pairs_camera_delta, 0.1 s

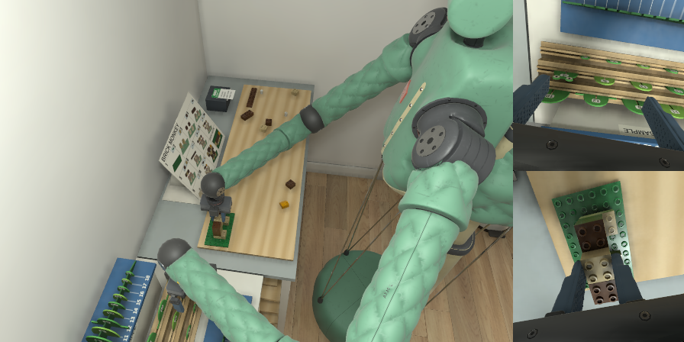R -148 183 1490, 1 64 76, 99 10 -9, 31. L -203 348 1126, 1 64 77, -23 75 -62, 110. Base. Camera 2112, -1 -64 -77

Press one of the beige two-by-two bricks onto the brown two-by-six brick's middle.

R: position x=+0 y=+1 z=+1 grip=+11 | L: position x=-1 y=+0 z=+0 rotation rx=+0.0 ry=+0.1 rz=+0.0 | base forward=+0 left=+0 turn_left=+0.0
